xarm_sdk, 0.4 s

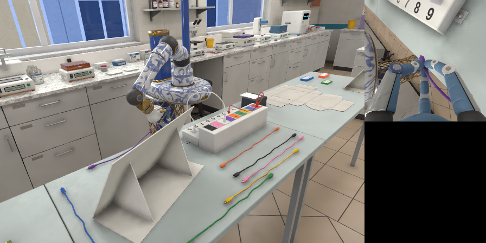R 329 -345 67, 1 65 -76, -2 -76 -65, 3, tips 0 -12 145, 8 2 146, -9 3 147. Base. Camera 1217 -991 593, -69 58 -42, 66 75 -4
arm.set_servo_cartesian([328.6, -345.1, 67.3, -139.2, 0.6, -1.2])
arm.set_gripper_position(20)
arm.move_thumb(0.0, -11.9, 144.9)
arm.move_index(7.7, 2.2, 146.2)
arm.move_middle(-8.5, 2.8, 147.2)
base.move(0.0, 0.0, 0.0)

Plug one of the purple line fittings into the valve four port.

arm.set_servo_cartesian([351.2, -387.8, 119.3, -158.8, 3.2, -3.2])
arm.set_gripper_position(0)
arm.move_thumb(0.0, -9.1, 143.5)
arm.move_index(4.0, -0.5, 144.2)
arm.move_middle(-3.6, -0.9, 144.3)
base.move(0.0, 0.1, 0.0)
